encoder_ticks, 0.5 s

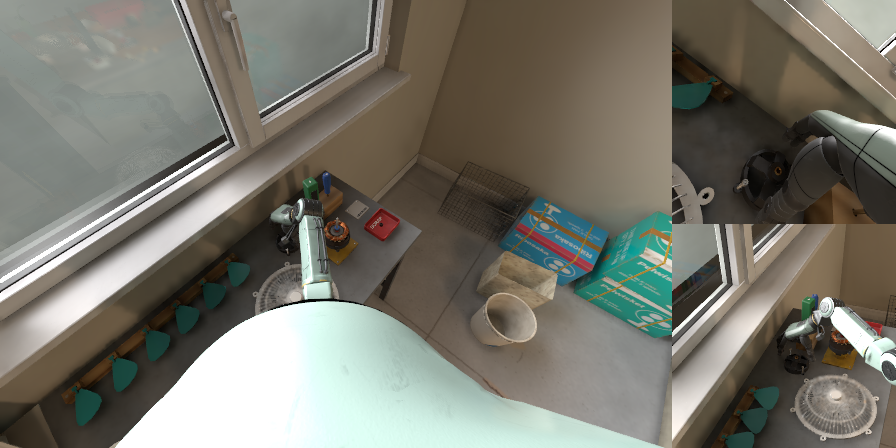R joints -1 18 75 26 -67 -45, 665 103 62, 0 0 -100, 75 66 0, 113, tips 20 -10 148, 31 122 150, 8 122 150, -13 49 79. Torso joints 766. Base. Head -8 56. Camera 100 -9 935, 56 -7 -83, -13 -99 0
2041,2257,2906,2340,1290,1531,113,20,-10,148,31,122,150,8,122,150,-13,49,79,766,0,0,2048,1962,2684

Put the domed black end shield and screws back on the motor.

2042,2267,2811,2360,1368,1486,113,19,-10,148,31,122,150,8,122,150,-14,49,79,766,0,0,2048,1961,2685
